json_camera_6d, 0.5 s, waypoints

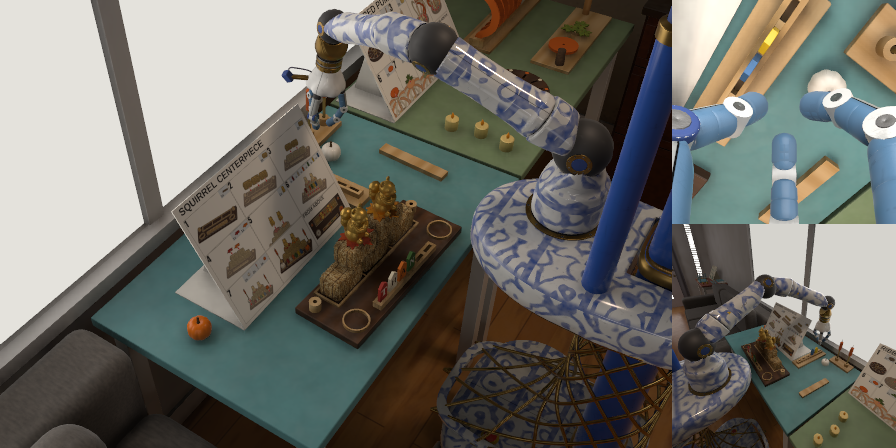R -37 -249 1917, -13 72 68, 46 -56 69, 25, tips 0 -21 146, 18 10 147, -18 11 147. Base. Camera 1320, -1 -72 -70
{"arm": {"position": [-0.037, -0.249, 1.917], "rotation": [-0.879, -0.399, 0.259, 0.458, -0.563, 0.688], "gripper": 0.025, "thumb": [0.000, -0.021, 0.146], "index": [0.018, 0.010, 0.147], "middle": [-0.018, 0.011, 0.147]}, "base": [0.000, 0.000, 0.000]}

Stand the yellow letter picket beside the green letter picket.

{"arm": {"position": [-0.067, -0.202, 1.952], "rotation": [-0.821, -0.475, 0.317, 0.555, -0.533, 0.639], "gripper": 0.025, "thumb": [0.000, -0.020, 0.146], "index": [0.017, 0.011, 0.146], "middle": [-0.018, 0.011, 0.147]}, "base": [0.000, 0.000, 0.000]}
